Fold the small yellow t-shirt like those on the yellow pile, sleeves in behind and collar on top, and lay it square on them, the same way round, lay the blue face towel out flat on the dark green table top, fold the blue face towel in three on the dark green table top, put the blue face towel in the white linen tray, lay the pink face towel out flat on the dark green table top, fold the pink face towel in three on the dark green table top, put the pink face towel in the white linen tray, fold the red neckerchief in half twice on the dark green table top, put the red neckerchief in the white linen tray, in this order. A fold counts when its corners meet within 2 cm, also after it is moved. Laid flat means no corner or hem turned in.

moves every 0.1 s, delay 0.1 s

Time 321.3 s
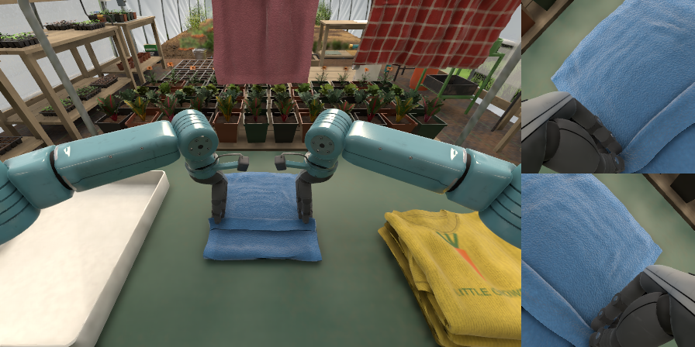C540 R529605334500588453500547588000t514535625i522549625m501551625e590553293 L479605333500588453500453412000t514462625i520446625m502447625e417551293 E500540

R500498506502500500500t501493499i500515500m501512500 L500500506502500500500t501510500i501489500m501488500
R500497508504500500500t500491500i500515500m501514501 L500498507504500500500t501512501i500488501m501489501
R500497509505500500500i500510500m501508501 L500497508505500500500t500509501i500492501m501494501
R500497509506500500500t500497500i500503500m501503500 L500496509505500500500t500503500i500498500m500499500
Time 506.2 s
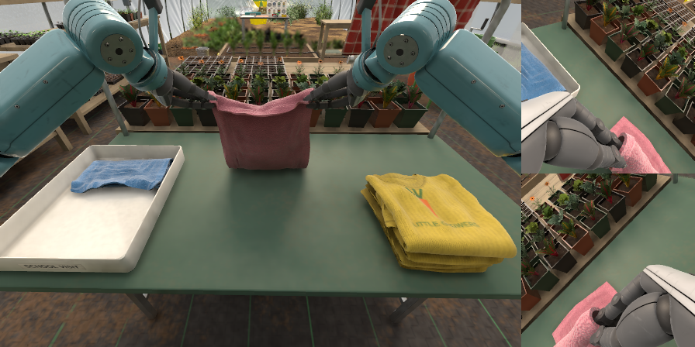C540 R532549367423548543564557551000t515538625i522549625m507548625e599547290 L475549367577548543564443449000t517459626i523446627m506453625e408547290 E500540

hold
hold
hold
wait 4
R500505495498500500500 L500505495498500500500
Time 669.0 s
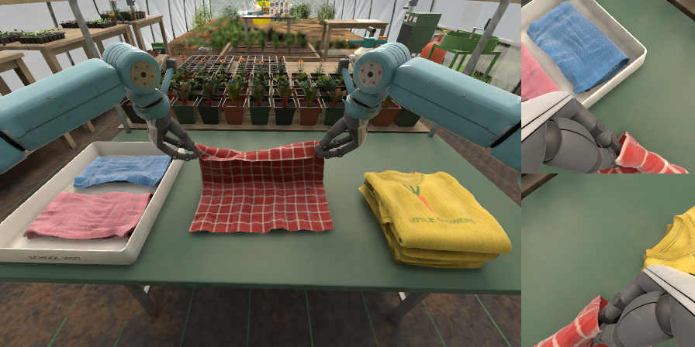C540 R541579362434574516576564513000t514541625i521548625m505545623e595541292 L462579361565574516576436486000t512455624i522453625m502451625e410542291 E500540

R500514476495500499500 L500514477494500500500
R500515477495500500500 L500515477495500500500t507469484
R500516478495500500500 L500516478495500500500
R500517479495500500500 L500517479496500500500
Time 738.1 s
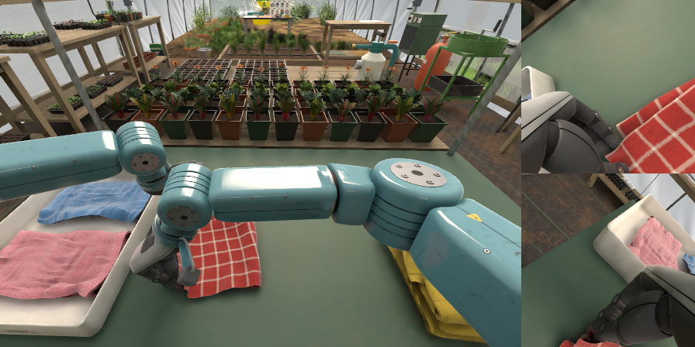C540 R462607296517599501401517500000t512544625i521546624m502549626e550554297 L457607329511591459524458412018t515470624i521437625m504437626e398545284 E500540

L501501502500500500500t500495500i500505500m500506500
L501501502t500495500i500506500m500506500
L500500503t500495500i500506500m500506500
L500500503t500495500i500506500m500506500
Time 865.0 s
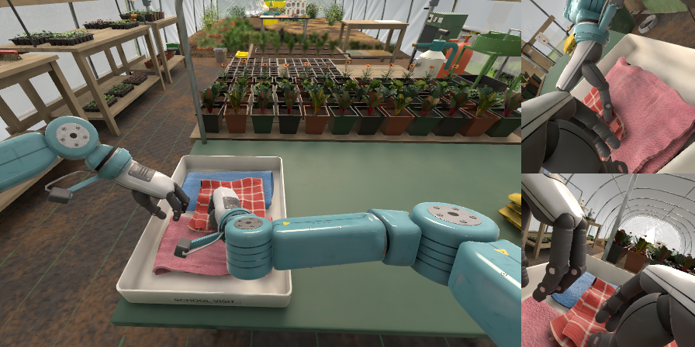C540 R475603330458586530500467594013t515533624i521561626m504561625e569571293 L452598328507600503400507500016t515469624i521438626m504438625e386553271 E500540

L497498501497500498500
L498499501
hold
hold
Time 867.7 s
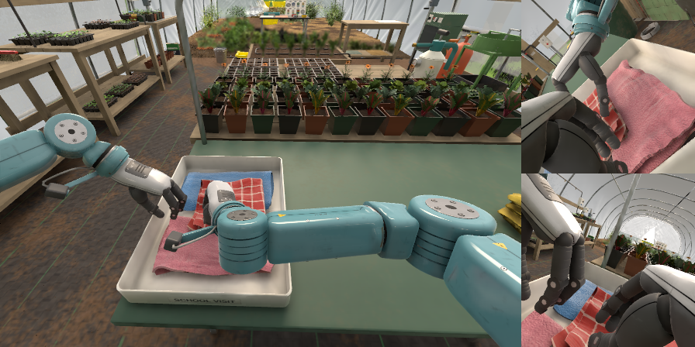C540 R474597330458586530500467595013t515533624i521561626m504561625e567568294 L451597328509600500400509500016t515469624i521438626m504438625e386553272 E500540

R502494501
R502496500
R502497499
hold
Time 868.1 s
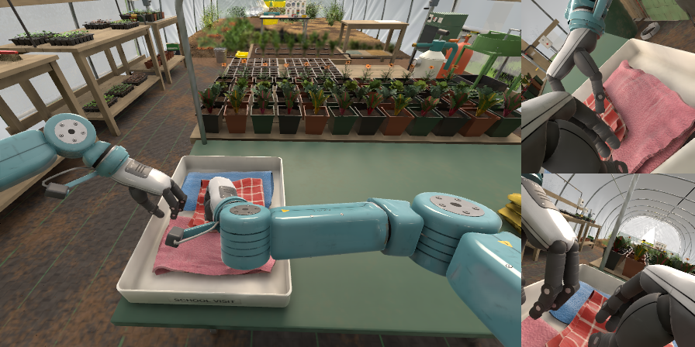C540 R475595330458586530500467594013t515533624i521561626m504561625e568567295 L451597328509600500400509500016t515469624i521438626m504438625e386553272 E500540

R500500500
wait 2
R502500499 L502500500501500501500
R504499497 L504500500502500502500
R506498496 L507500499503500502500
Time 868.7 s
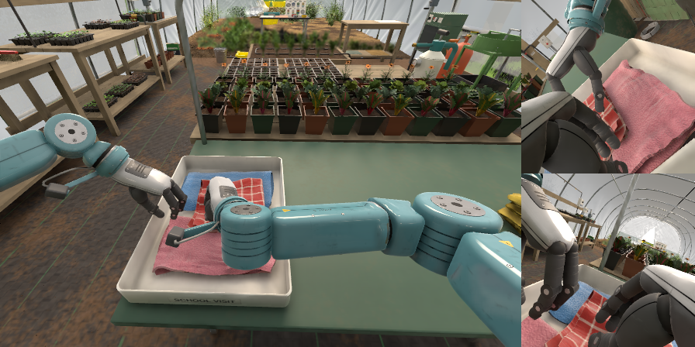C540 R475595330458586530500467594013t515533624i521561626m504561625e569567294 L451597329508600500400508501016t515469624i521438626m504438625e386553272 E500540

R508498495 L508500499504499502500
R508499495 L509499499504499503500
R508499495 L509499499505500503500
R508499495e508497501 L509500499505500504500
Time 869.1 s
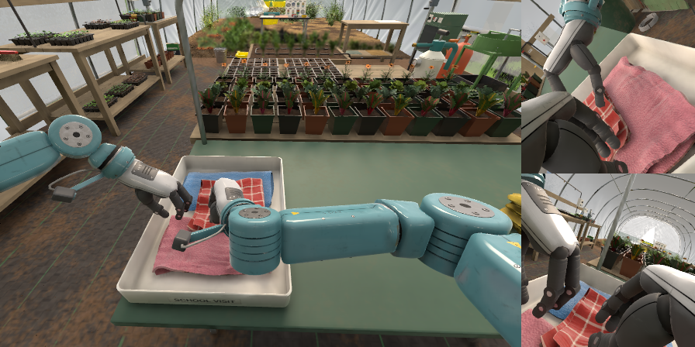C540 R478594328458586530500467594013t515533624i521561626m504561625e571567294 L454597328505600505400505500016t515469624i521438626m504438625e386552272 E500540

R508499495 L509501500505499504500e501495502
R508499496 L510500500505500503500e501495502
R508500496 L510500499505500502500e502497503
R508501496 L510502498504500502500
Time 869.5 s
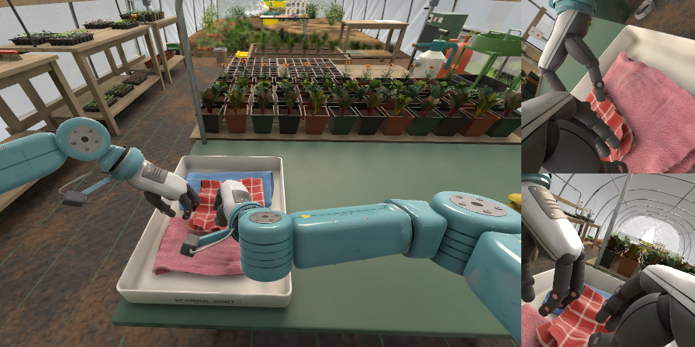C540 R481594325458586530500467594013t515533624i521561626m504561625e575566294 L458597329499599513400499500016t515469624i521438626m504438625e387551273 E500540

R507500496 L510502499504500502500
R505500497 L508503499504500503500
R503500498 L505506499503500502500
L502508499502500501500
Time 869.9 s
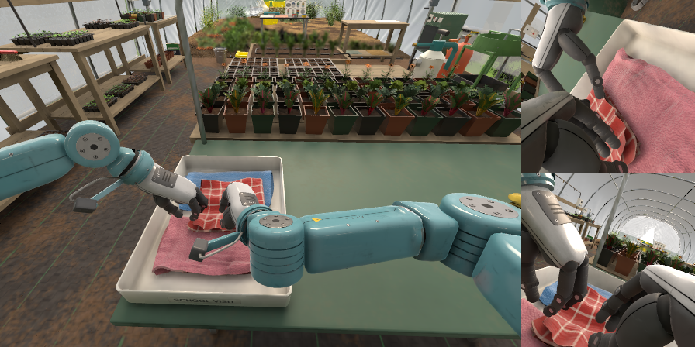C540 R484594324458586530500467594013t515533624i521561626m504561625e578567293 L462598328496598519400496500016t515469624i521438626m504438625e388550274 E500540

L499509498
L498509498
L497508498
L497506499
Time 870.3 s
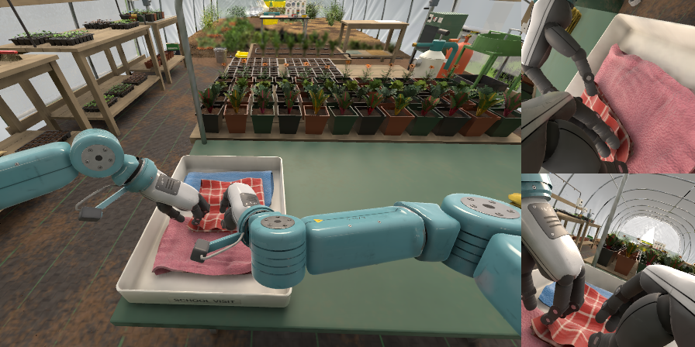C540 R485594324458586530500467594013t515533624i521561626m504561625e578567293 L462601327495598521400495500016t515469624i521438626m504438625e387552273 E500540

L498504499
L499502500
hold
hold
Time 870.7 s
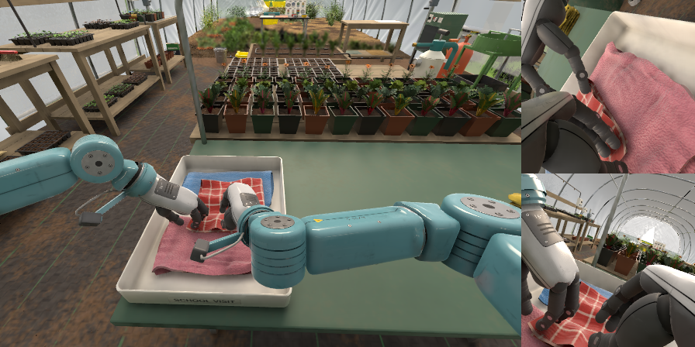C540 R485594324458586530500467594013t515533624i521561626m504561625e578567293 L461603327495598521400495500016t515469624i521438626m504438625e387553273 E500540

hold
L500500500
L499500499
hold
L498501499
L498501499
L498501499
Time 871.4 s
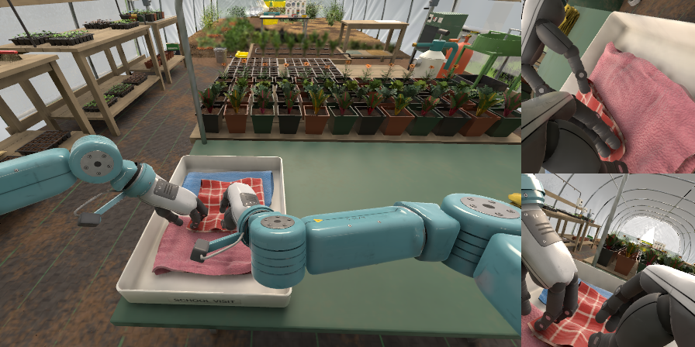C540 R485594324458586530500467594013t515533624i521561626m504561625e578567293 L461604327495598521400495500016t515469624i521438626m504438625e386553272 E500540

L499501499
L500502500
L500503500
hold
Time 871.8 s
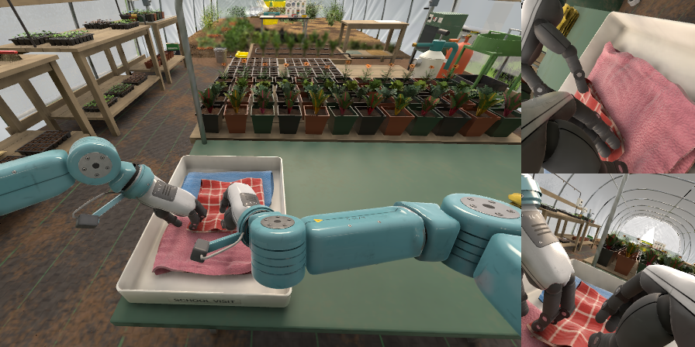C540 R485594324458586530500467594013t515533624i521561626m504561625e578567293 L460604326495598521400495500016t515469624i521438626m504438625e386553272 E500540

L500502500
hold
Li500499499
hold
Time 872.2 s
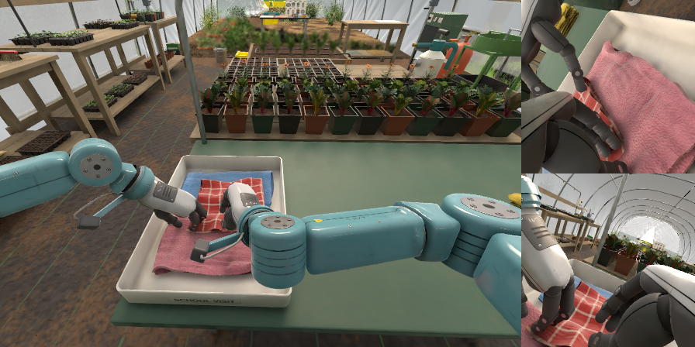C540 R485594324458586530500467594013t515533624i521561626m504561625e578567293 L460605327495598521400495500016t515469624i521438626m504438625e386553272 E500540

hold
Li501499500
hold
L500499500
L500497500i500500501
L500494500
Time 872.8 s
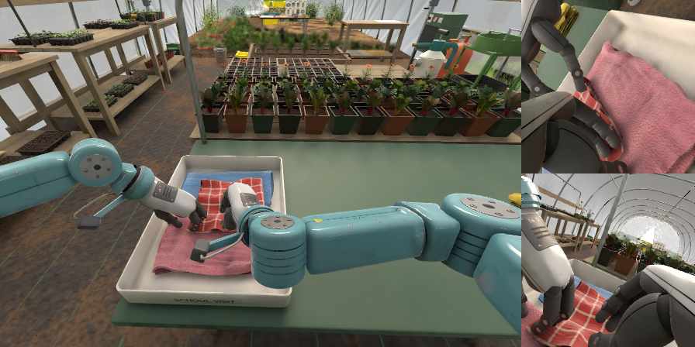C540 R485594324458586530500467594013t515533624i521561626m504561625e578567293 L460605326495598521400495500016t515469624i522438625m504438625e386553272 E500540

L500493500
L500492500
L499492500
L499493500
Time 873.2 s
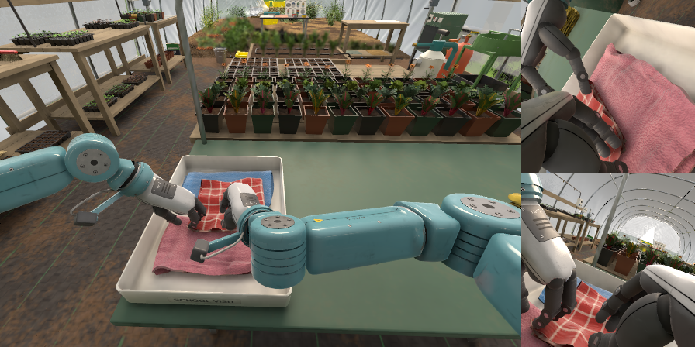C540 R485594324458586530500467594013t515533624i521561626m504561625e578567293 L460602326495598521400495500016t515469624i522437626m504438625e386552272 E500540

L498494500499500499500
L497495501496500498500
L496496502495501497500
L495497503494501496500
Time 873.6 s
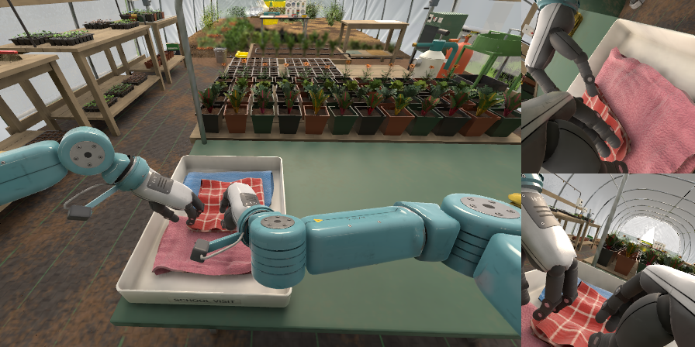C540 R485594324458586530500467594013t515533624i521561626m504561625e578567293 L460599327496598519400496500016t515469624i522437626m504438625e386551272 E500540

L493498503494500496500
L493498502495500497500
L493497502496500497500
L493498503496500497500
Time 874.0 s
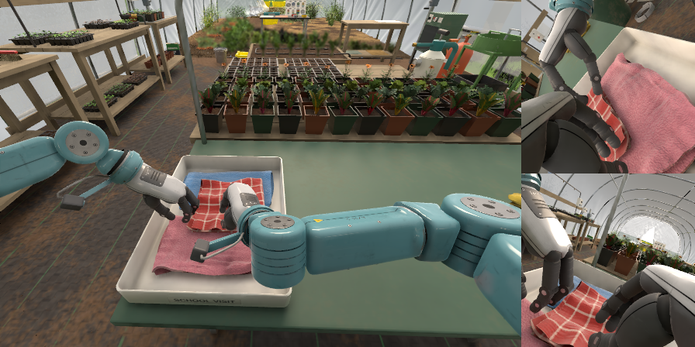C540 R485594324458586530500467595013t515533624i521561626m504561625e578567293 L457598327502599510400502501016t515469624i522437626m504438625e386552272 E500540

L492499503496500498500
L492499502496500498500
L493498502497500498500e500497500
L493499502497500498500
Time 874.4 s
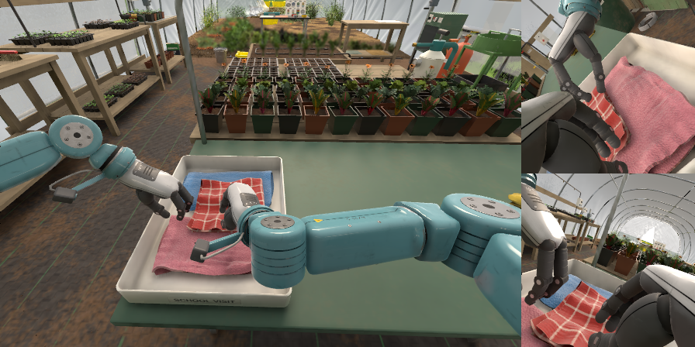C540 R485594324458586530500467595013t515533624i521561626m504561625e578567293 L454597328506600505400506500016t515469624i522437626m504438625e386553272 E500540

L494499502497500498500
L495499502
L497499501498500499500
L498500501
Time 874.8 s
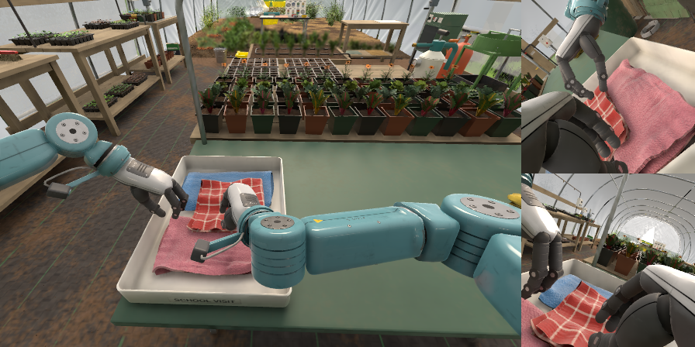C540 R485594324458586530500467595013t515533624i521561626m504561625e578567293 L452597329508600501400508500016t515469624i522437626m504438625e386552272 E500540

hold
L500500500
hold
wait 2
L502500505500500501500
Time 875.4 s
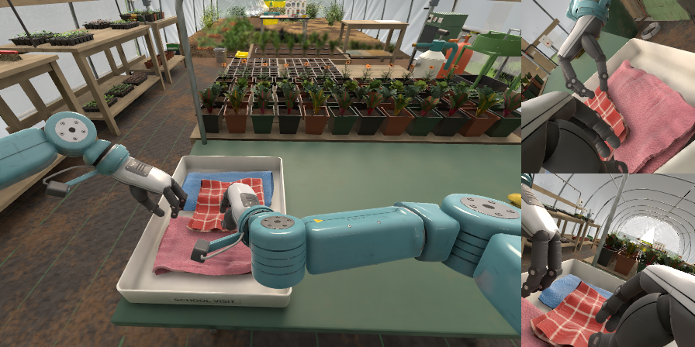C540 R485594324458586530500467594013t515533624i521561626m504561625e578567293 L451597329509600499400509500016t515469624i522437626m504438625e386552272 E500540

L505499511501500501500
L507498517501500502500
L509497520501500502500
L510498522501500502500
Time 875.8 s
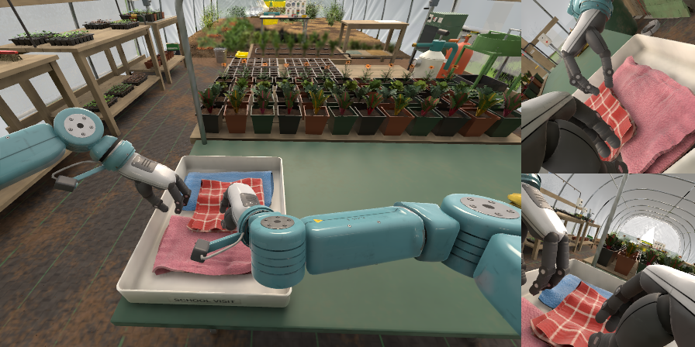C540 R485594324458586530500467594013t515533624i521561626m504561625e578567293 L453597333507600500400507500016t515469624i522437626m504438625e390552276 E500540

L509498522501500502500
L509498523502500503500
L509498523502500503500
L509499522502500503500
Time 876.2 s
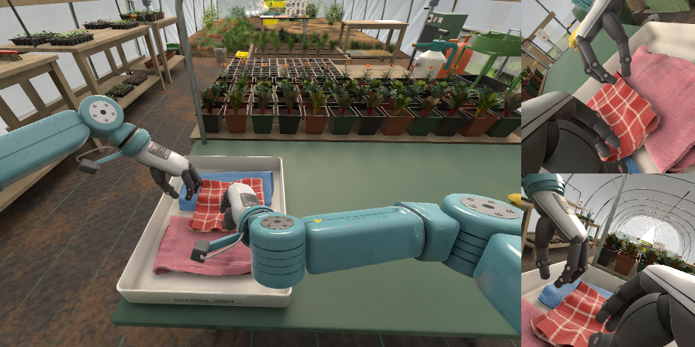C540 R485594324458586530500467594013t515533624i521561626m504561625e578567293 L457596343504600502400504500016t515469624i522438626m504438625e398552283 E500540

L508500522502500503500e522493515
L507502521
L506504519
L503507513
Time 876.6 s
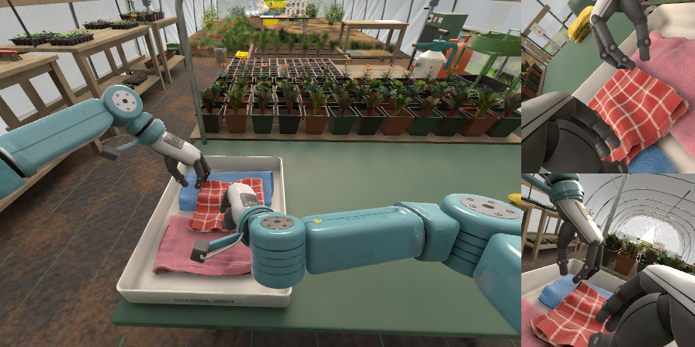C540 R485594324458586530500467594013t515533624i521561626m504561625e578567293 L460596352500600504400500501016t515469624i522438626m504438625e408550290 E500540

L501508508
L500507505
L500506504
L500506504
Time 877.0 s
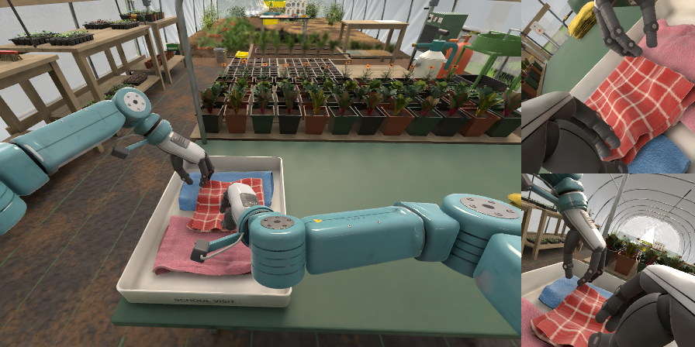C540 R485594324458586530500467594013t515533624i521561626m504561625e578567293 L461599357500600504400500501016t515469624i522438626m504438625e413551292 E500540

L500506504
L500506503
L500505502
L500505502
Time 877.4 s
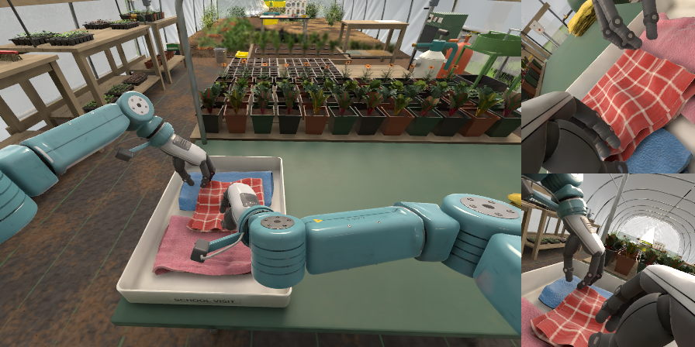C540 R485594324458586530500467594013t515533624i521561626m504561625e578567293 L461601358500600504400500501016t515469624i522438626m504438625e415552293 E500540

L500504502
L500504501
L500504500
L500504500
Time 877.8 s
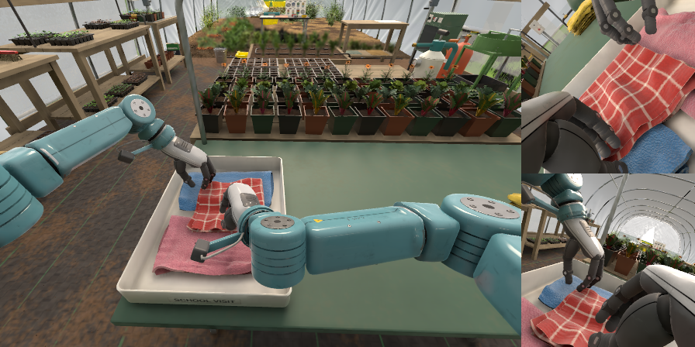C540 R485594324458586530500467594013t515533624i521561626m504561625e578567293 L461603359500600504400500501016t515469624i522438626m504438625e417553293 E500540

L500503500
hold
hold
hold
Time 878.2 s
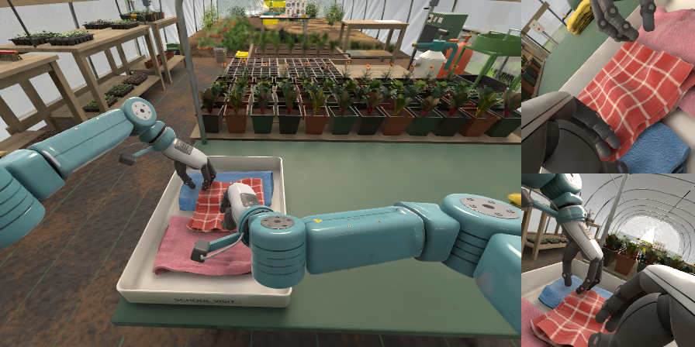C540 R485594324458586530500467594013t515533624i521561626m504561625e578567293 L461604359500600504400500501016t515469624i522438626m504438625e417553293 E500540

L500502500
L500503500
L500503500
L500502500
hold
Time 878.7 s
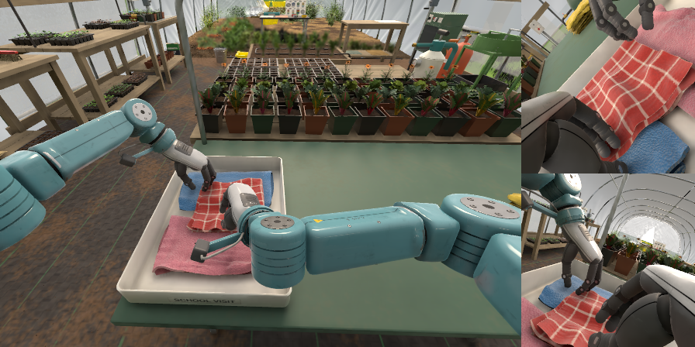C540 R485594324458586530500467594013t515533624i521561626m504561625e578567293 L461605359500600504400500501016t515469624i522438626m504438625e417554293 E500540

L500501500i499500500
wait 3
L500498500
L500494500500500501500i500500499
L500490500
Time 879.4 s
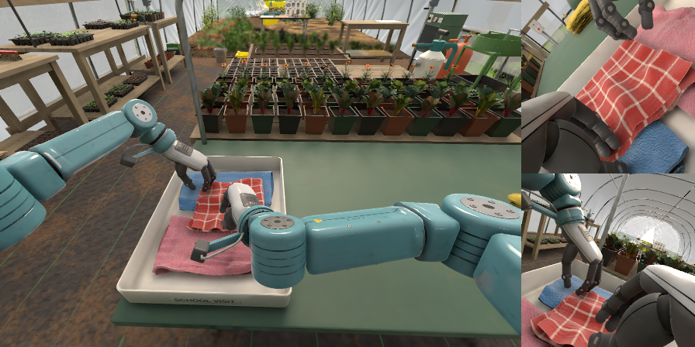C540 R485594324458586530500467594013t515533624i521561626m504561625e578567293 L461605359500600504400500501016t515469624i521438626m504438625e417554293 E500540

L499487500i501500500
L498486500
L496487500
L494489499500500499500
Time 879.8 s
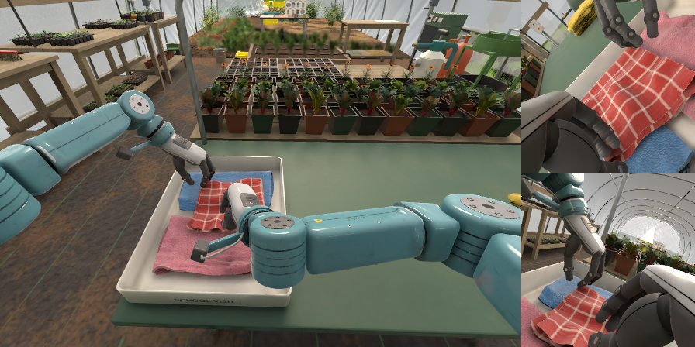C540 R485594324458586530500467594013t515533624i521561626m504561625e578567293 L461600359499600504400499501016t515469624i521438625m504438625e416551293 E500540

L491491497
L490493494499500499500
L489494493499499499500
L489495494e486496494
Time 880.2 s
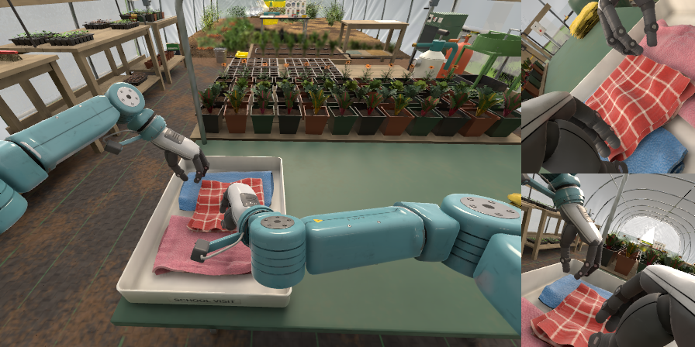C540 R485594324458586530500467594013t515533624i521561626m504561625e578567293 L457596357501600504400501500016t515469624i522438625m504438625e413550292 E500540

L488495494500500499500
L488495494
L489496493500500499500
L489497494
